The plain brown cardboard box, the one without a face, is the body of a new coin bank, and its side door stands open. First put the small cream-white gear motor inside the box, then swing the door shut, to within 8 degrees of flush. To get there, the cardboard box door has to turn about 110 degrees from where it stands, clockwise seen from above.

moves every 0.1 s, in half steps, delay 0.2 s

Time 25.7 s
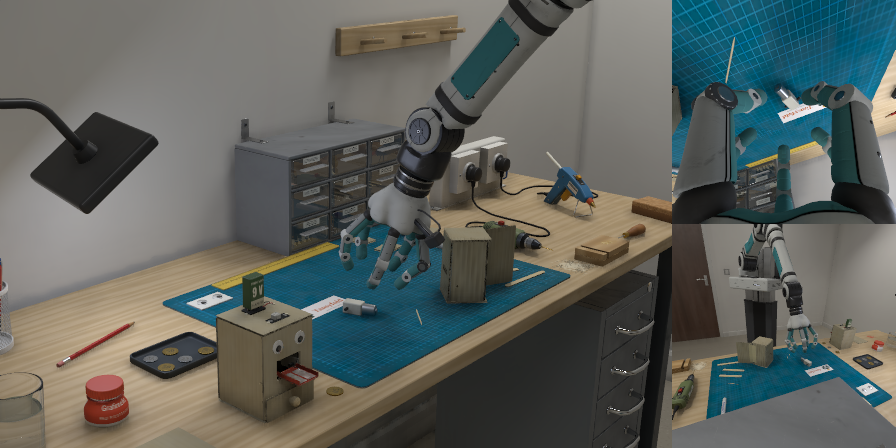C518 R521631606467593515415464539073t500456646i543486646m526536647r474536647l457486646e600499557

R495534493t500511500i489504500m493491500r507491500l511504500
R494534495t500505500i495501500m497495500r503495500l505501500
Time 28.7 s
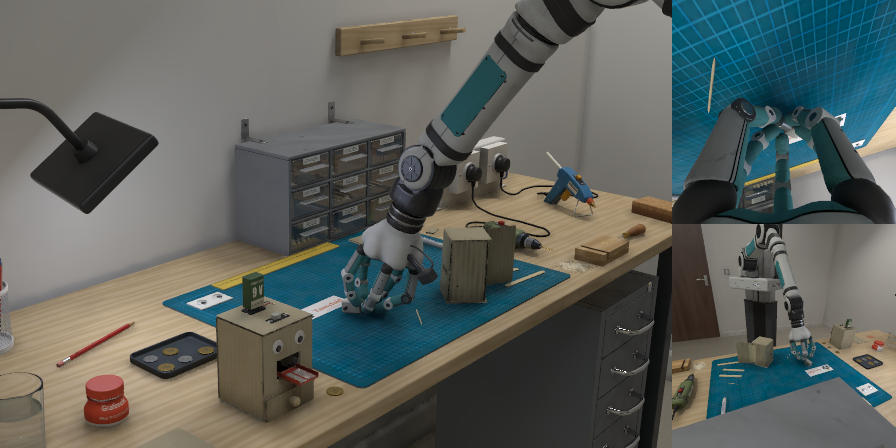C518 R519644605467593514415464538025t500481644i513498646m514515644r485516645l487498646e597508558

R521458495510494503500
R539460493515490501500i483500490r511496495l517499490
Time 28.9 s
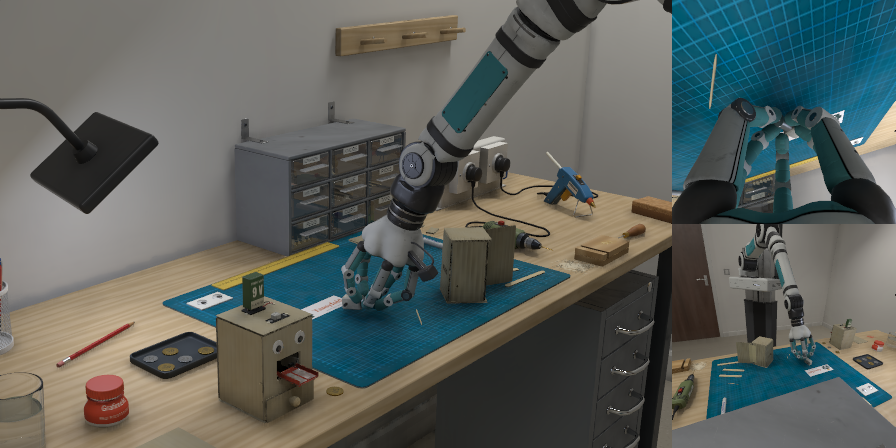C518 R519641604467593515414463536025t500481644i513498646m514515645r485516645l487498646e598505557

R556468490519486498500
R569480488516484499500
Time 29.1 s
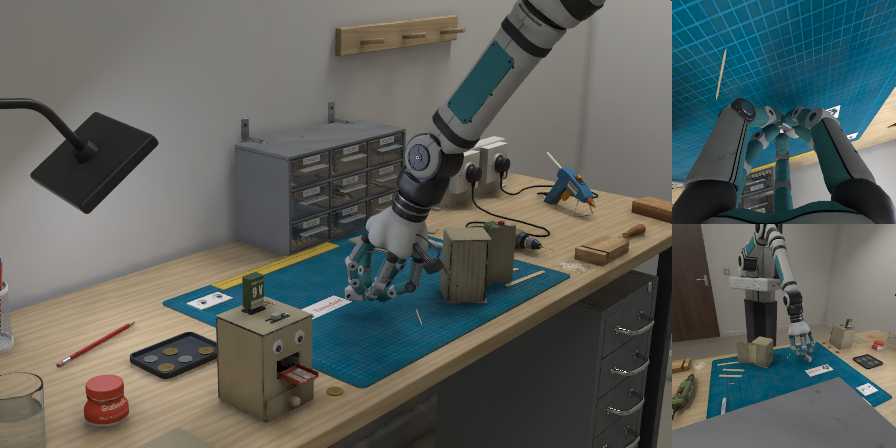C518 R521638604466592518414462534025t500481644i513498646m514515645r486516645l487497646e599502557

R578488488512484499500i484499491m489497496l516499491
R589494491512486499500
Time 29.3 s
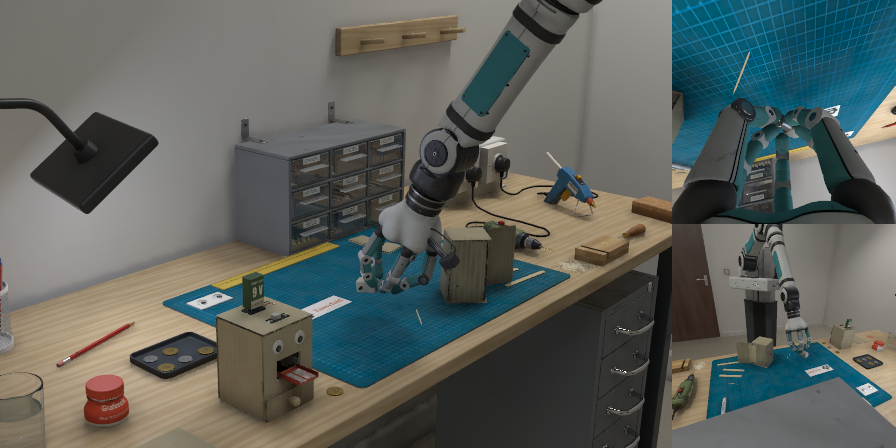C518 R528634603465591523412460524025t500481644i513497646m514515645r486516645l487497646e603494555

R598494491511484501500
R605496492504484504500i483498491m488498496r512497496l517498491
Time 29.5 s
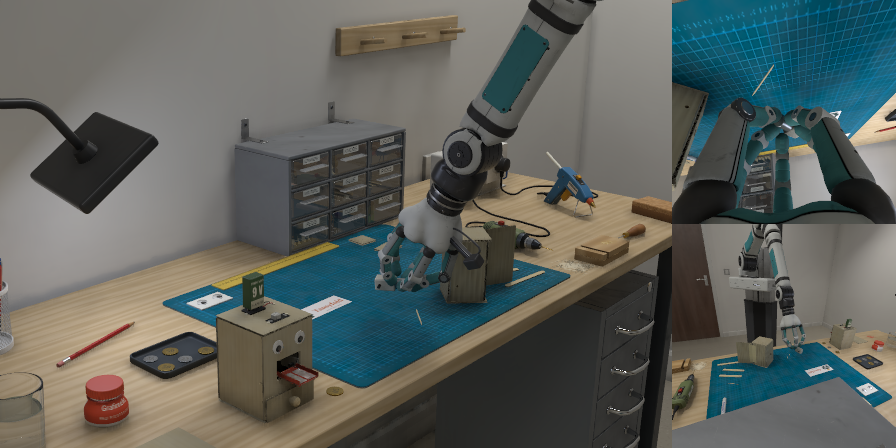C518 R537633602464590525411459518025t500481644i513497646m514515645r486516645l487497646e606489555

R606498498501486507500
R606502504500490509500
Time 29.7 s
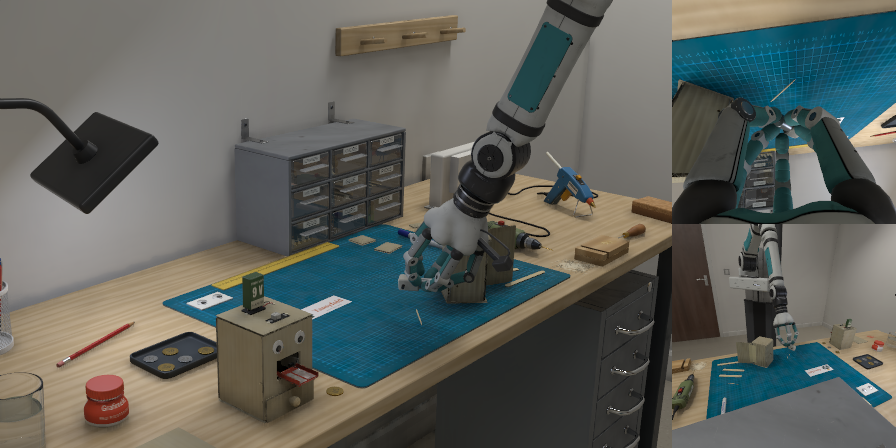C518 R548632601462589526410458511025t500481644i513497646m514515645r486516645l487497646e611485557

R605504510496494512500
R604506516495496515500i482498490m487498496r513498495l518497490
